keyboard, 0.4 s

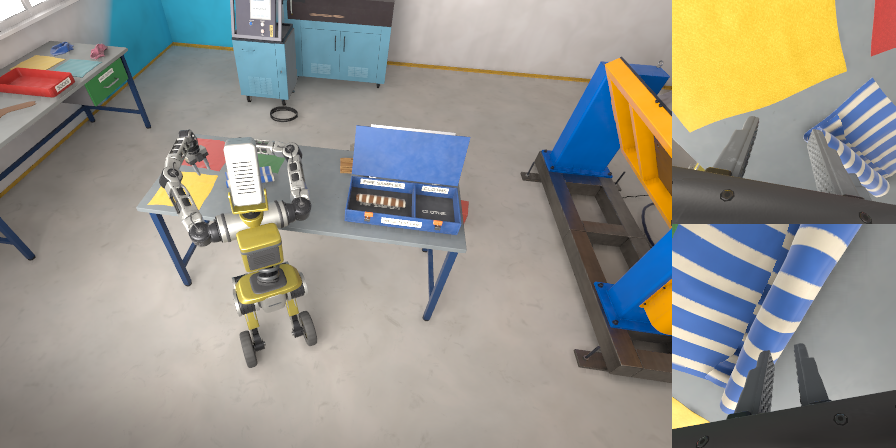R -460 1323 1575, 0 100 0, 84 0 -55, 22. L -673 1263 1552, 18 98 -3, 68 -10 73, 50. Base. Camera 1386, 2 73 68, 100 -2 0

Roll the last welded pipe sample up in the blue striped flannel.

R> d2 f4 s3
